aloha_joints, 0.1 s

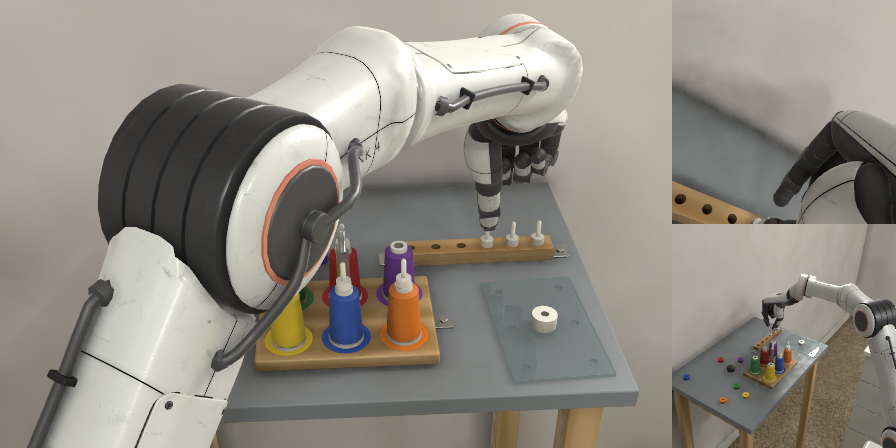R joints 31 37 71 16 41 -51, 771 -339 77, 9 -2 -100, 99 -14 9, 4, tips 21 48 177, 22 85 178, 9 62 105, -14 57 94, -30 56 85. Torso joints 342. Camera -87 -207 627, 83 6 -55, 4 -100 -5
[0.546, 0.642, 1.234, 0.281, 0.719, -0.886, 0.03, 0.021, 0.048, 0.177, 0.022, 0.085, 0.178, 0.009, 0.062, 0.105, -0.014, 0.057, 0.094, -0.030, 0.056, 0.085, 0.342]

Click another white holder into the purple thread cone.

[0.547, 0.650, 1.244, 0.299, 0.701, -0.897, 0.02, 0.021, 0.051, 0.176, 0.022, 0.085, 0.178, 0.009, 0.062, 0.106, -0.014, 0.057, 0.093, -0.030, 0.056, 0.084, 0.342]
